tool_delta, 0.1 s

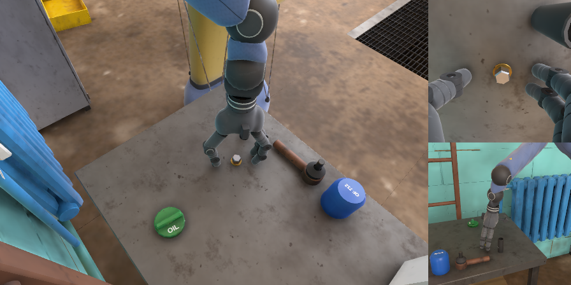R 81 603 354, 3 99 -15, 98 -1 19, 82, tips 0 -52 177, 15 55 178, -15 50 178. Camera 1388, 3 83 55, 100 -4 0

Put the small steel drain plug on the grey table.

R500500500500500500508t500497500i500505499m500504500
